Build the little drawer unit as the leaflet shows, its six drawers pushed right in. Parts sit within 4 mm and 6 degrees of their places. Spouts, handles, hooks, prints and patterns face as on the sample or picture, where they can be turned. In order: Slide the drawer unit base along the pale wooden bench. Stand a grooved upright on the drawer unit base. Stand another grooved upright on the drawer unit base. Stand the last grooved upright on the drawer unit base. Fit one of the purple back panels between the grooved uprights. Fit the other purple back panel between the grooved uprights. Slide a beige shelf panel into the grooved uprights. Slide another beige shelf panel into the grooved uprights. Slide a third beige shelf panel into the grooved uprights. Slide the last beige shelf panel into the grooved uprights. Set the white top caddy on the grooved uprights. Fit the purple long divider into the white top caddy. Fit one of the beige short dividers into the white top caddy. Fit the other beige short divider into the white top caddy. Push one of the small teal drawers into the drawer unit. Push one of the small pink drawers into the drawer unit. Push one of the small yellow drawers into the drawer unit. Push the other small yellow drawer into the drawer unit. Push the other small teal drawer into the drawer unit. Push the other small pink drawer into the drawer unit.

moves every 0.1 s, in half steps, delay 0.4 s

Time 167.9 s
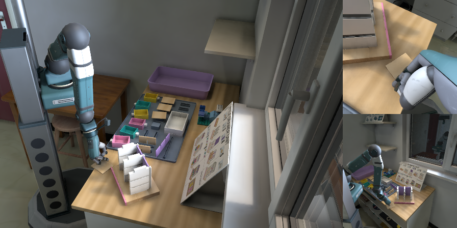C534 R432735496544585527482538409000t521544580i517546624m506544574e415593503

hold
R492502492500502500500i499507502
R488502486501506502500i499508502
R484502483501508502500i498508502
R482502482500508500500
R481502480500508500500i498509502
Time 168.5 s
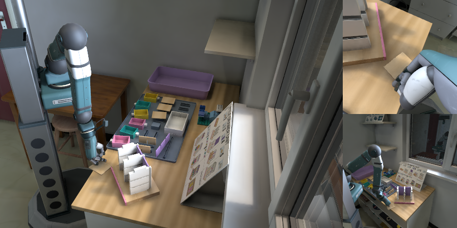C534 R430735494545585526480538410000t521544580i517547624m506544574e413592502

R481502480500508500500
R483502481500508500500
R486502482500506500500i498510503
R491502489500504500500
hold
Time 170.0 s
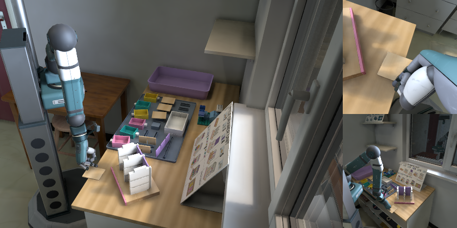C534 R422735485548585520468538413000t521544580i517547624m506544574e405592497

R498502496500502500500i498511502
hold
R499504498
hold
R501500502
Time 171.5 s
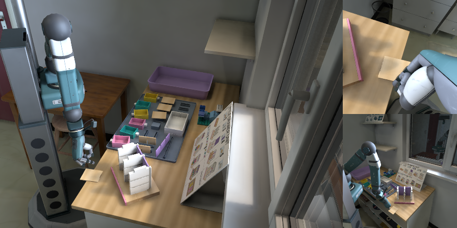C534 R420727483549585519465538414000t521544580i517548625m506544574e400585502

Rt499498518i498518504
Rt496481538i497538504
Rt495458540i498548499
Rt495448524i500536497
Rt498464507i501524495
Rt499482498
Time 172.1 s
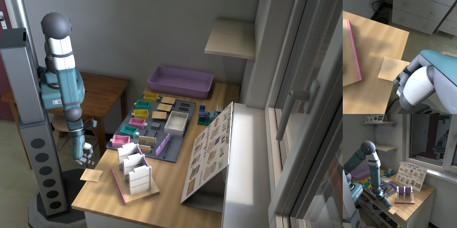C534 R419727483548585519465538415000t521544591i516557627m506544574e400584503

Rt500493498
hold
R499500498497498499500t500508501i500495501
R497502493491494499500
R491504484483488501500t500508501
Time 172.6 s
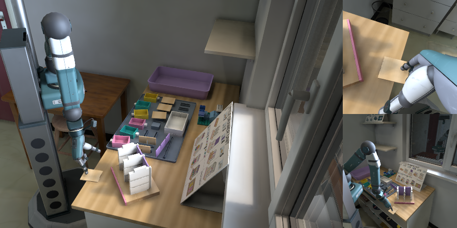C534 R419727483548585519465538414067t515491624i516602625m506544574e400584503

R485508474470482501500t499505500
R480510467461478505500
R479510465457476507500t499500500i500506498
R484510472463480509500t500506501i499501500m500500499
R489516483476488505500t501500500i499506498m500499500
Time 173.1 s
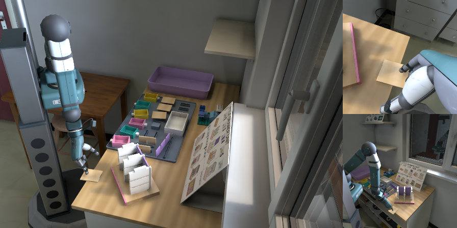C534 R418727481547587514471530409055t516498625i516593627m506544574e400585501

R494516492490496502500i500503499
Ri500501499
Rt500499500i500498500
Ri500497499
R501500502500500500500t500502500i500499500
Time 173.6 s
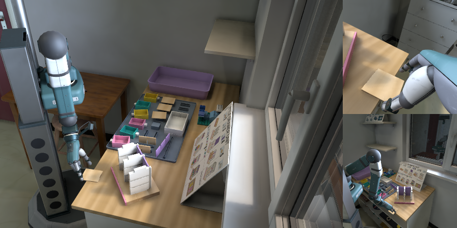C534 R414731473541591495486501401053t515502625i515596626m506543574e399596491

R501504502t500512500i500492501m500500498
R499510503t500503500i500497500m500501500
R499514503t500497500i500501499
R499516503t500493500i500504499m500500501
R500516500
R500512500
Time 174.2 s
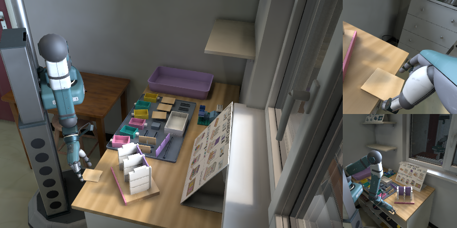C534 R414732473541591494486500401045t515506625i515591626m506543573e399599490

R500508500
R500504500
hold
hold
Rt500509500i500489500
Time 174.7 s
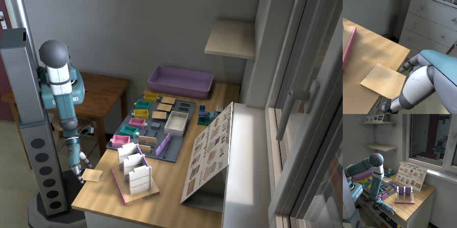C534 R414736473541591494486500401053t515501625i515593625m506543574e400603487

Rt500502500i500497500
Ri500498500
Rt500502500i500496500
Ri500496500
Ri500496500
Rt500499500i500499500
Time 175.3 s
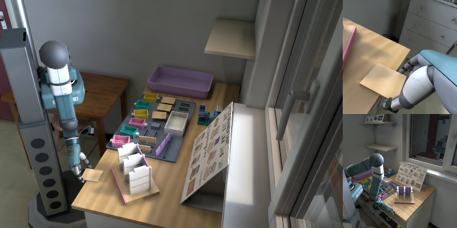C534 R414736473541591494486500401046t515505625i515588626m506543574e400604487

Rt500503500i500495500m500500498
Rt500507500i501492500m500500497
Rm500500497
Rt500508500i500493500m500500497
Rm500500497
Rm500500497
Rm500500497
hold
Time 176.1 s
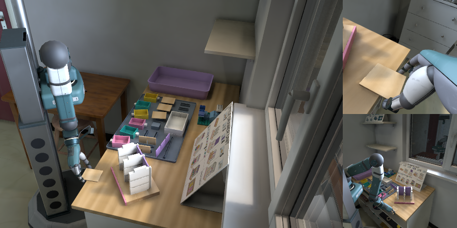C534 R414736473541591494486500401042t515506625i516584626m506543572e400603487

R500498500t500510500i501489499m500500497
R500490500t500511500i501488499m500500497
R506484500500498500500m500500497
R516482498500496500500t501512499m500501498
R527480491500492500500
R535476485499490503500
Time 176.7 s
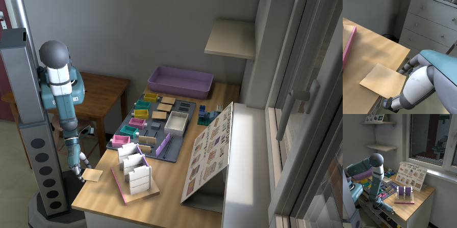C534 R414736473541591494486500401042t515506625i515583625m506544566e400603487

R541472479499486507500
R542468470498480512500
R542470461498478516500
R544476456499476518500
R546484455497474519500
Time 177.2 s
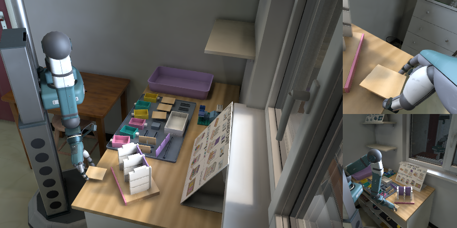C534 R420730471540591496492500400042t515506624i515583625m506545563e402597492

R548488454497472519500
R548488454497472519500
R548488454496474517500
R548488454496474517500
R547490452497474519500
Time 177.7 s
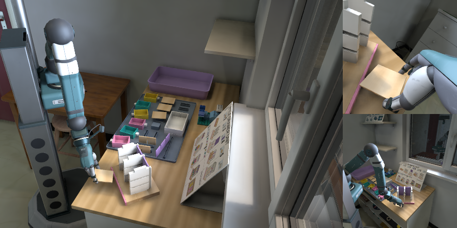C534 R431724460526597502515498401042t516506624i515583625m506545563e403588500

R541492459498476516500
R533498469498482512500
R521500483498490505500
hold
R502500499
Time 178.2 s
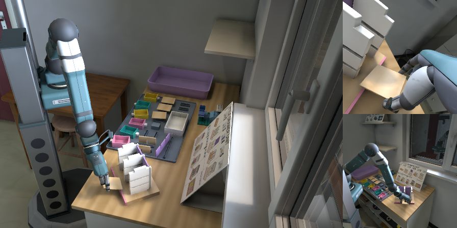C534 R443722448509600504539500408042t516506624i515583625m506545563e406588501

R500500500500500500500
hold
hold
R497508499498500501500
R494518496
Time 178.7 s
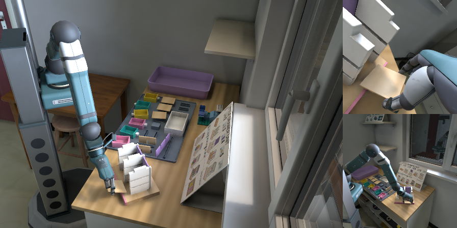C534 R446722445505600503545501411042t516506624i515583625m506545563e408590500

R494522496
R497522499
R498520501498498501500t499512500m500501499
R498520501
R500520500500500500500
R500516500
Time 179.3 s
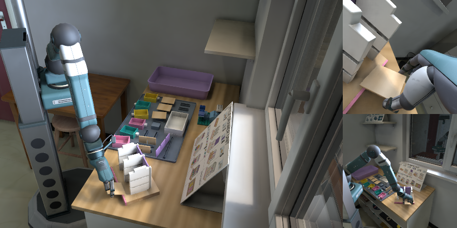C534 R445725444504600503545501411042t516506624i515583625m506545563e408592499

R500512500
hold
R500492500
R500476500
R500466500
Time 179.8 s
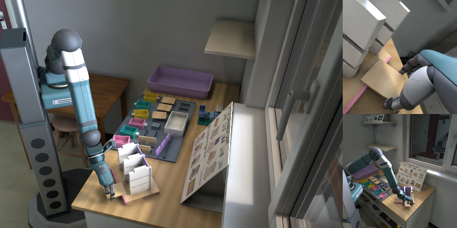C534 R445730444504600502545500411043t514506624i515583625m506545562e409596496

R500462500t502512500
R503466501
R503474503502500499500
R503486501
R502494499
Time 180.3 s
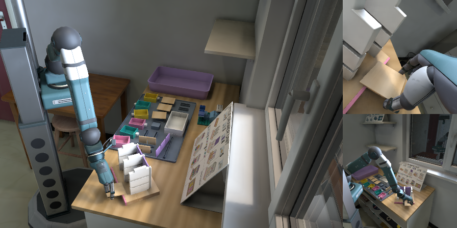C534 R445726444504600502545500411043t514506624i515583625m506545562e409594498

hold
hold
R503494501
R503486503
R505482502
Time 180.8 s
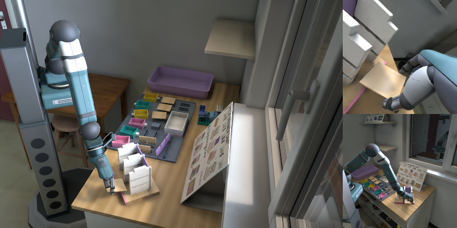C534 R446721444504600503545501411043t515506624i515583625m506545562e407589501

R505484502
hold
hold
hold
R503498503
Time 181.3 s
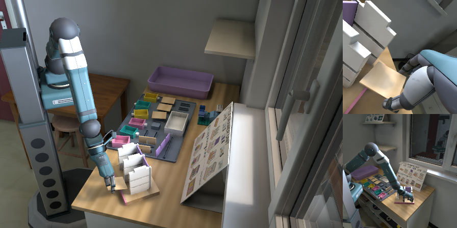C534 R447718444504600503545501411043t515506624i515583625m506545562e407588502

R506498504500498500500
R508498503
R508500503499500498500
R508500503
R508500503
R506500504
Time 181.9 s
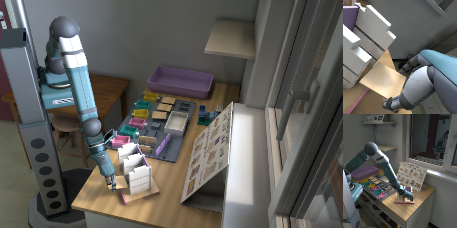C534 R448717445504600503546501411043t515506624i515583625m506545562e407587503

R503502503502500499500
R503500501
R502500499500500500500
hold
hold
